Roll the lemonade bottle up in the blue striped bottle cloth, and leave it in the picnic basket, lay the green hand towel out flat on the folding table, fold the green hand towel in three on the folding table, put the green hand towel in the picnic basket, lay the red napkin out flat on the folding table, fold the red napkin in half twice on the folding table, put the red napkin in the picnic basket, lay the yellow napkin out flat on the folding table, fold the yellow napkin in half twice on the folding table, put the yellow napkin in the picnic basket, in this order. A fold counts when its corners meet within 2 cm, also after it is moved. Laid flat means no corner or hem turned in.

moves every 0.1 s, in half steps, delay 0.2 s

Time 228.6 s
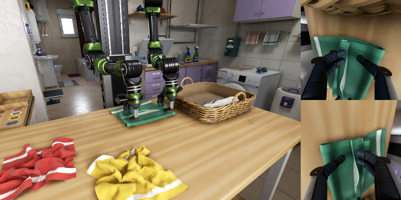C521 R478592424477590537452456576025t500478645i512520647m488521646e425533481 L522593449477590537548544424026t500522645i512479647m488479646e511532527

R500508502 L500508502
R498508502 L498508502
R500498502 L500498502t500501501
R498496502
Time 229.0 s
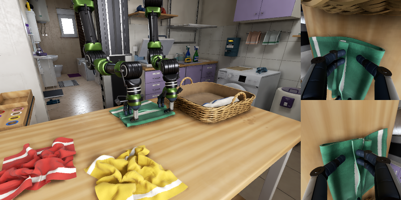C521 R478594424477590537452456576025t500478645i512520647m488521646e425533481 L522594449477590537548543424025t500521645i512479647m488479646e511532527

hold
Rt500499501 L498500502t500502501
Rt500499501
Rt500499501
Lt500502501
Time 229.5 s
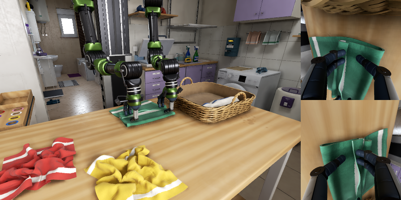C521 R478594424477590537452456576025t500478646i512520647m488521646e425533481 L522594449477590537548543424025t500521645i512479647m488479646e511532527

hold
Rt500499500 Lt500503501
R500502502 L498502502
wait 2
R498500502
Rt500498500 Lt500503500
hold
Lt500504500
hold
Lt500504501
hold
Rt500499501
R502500498 L500502500
R503500493 L502502498
R507500491 L503502495t500504502
R508500488t500498501 L505500493
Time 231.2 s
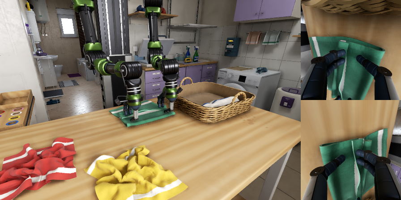C521 R478594424477590537452456576025t500478645i512520647m488521646e425533481 L522594449477590537548543424026t500522645i512479647m488479646e511532527

R508500488 L505502493
R508500488t500497501 L505502493
R508500488 L505502495
R508500488 L503502493
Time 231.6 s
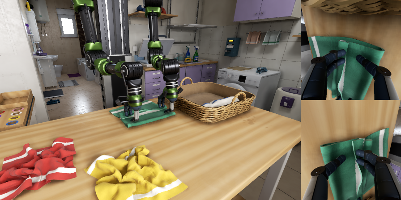C521 R480594422477590537452456576024t500479646i512520647m488521646e426533479 L522594448477590537548543424025t500521646i512479647m488479646e511532526

R508500488 L503502493
R508500488t500496500 L505502493t500506501
R508500488 L505502493
R508500488 L505502493
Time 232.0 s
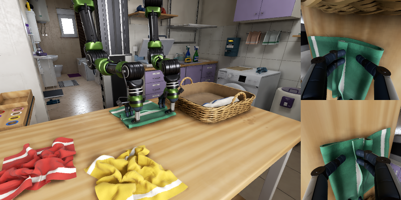C521 R481594420477590537452456576024t500479646i512520647m488521646e428532477 L523594447477590537548544424025t500521646i512479647m488479646e511531524

R508500488 L503502493
R508500488 L503502493
R508500488 L503502493t500506501
R508500487 L505502493
